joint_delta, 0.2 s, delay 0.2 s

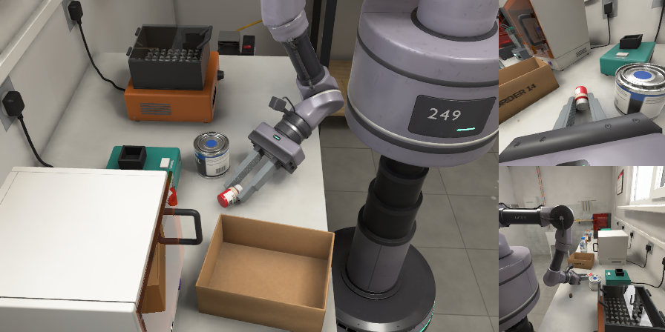R joints 78 86 119 3 -104 -161, 246 -407 19, 64 -64 -42, -71 -71 0, 28. Torso joints 323. Camera 914 -352 725, -72 -3 -69, -5 100 0

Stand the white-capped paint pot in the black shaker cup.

R500493508500499500472
